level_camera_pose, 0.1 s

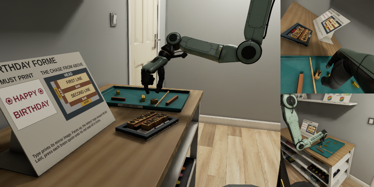R 59 281 1181, -4 100 -2, -87 -5 -49, 19, tips 19 30 148, 20 83 150, 8 53 90, -13 49 79. Base. Camera 349, 0 24 97, 100 0 0
R515570545496600498413495451019t500500500i500500500m500500500r500500500 B500500500

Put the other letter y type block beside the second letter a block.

R515571545496600498413495451021t501498500i500502500m500500499
